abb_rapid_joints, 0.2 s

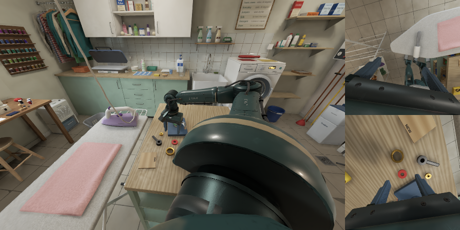R joints 54 94 -67 104 -91 78 -90, 345 -505 125, 0 -1 -100, 98 19 0, 66. L joints -24 137 37 88 132 -94 25, 436 322 427, 0 0 -100, 0 -100 0, 110. Torso joints 477. Base. Head -58 33. Camera 76 -76 565, 44 -71 -55, -85 -53 0
T_ROB_R: MoveAbsJ [54.3,93.6,-66.8,103.9,-91.4,77.5,-89.9], vmax, fine, tool0;
T_ROB_R: g_MoveTo 65.5;
T_ROB_L: MoveAbsJ [-23.7,136.8,37.0,88.3,131.8,-94.4,24.8], vmax, fine, tool0;
T_ROB_L: g_MoveTo 110.0;
Set_torso [476.6];
Set_base [0.0,0.0,0.0];
Set_head [-58.3,33.2];

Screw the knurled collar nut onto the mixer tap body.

T_ROB_R: MoveAbsJ [51.0,92.8,-69.5,109.1,-94.5,72.1,-97.1], vmax, fine, tool0;
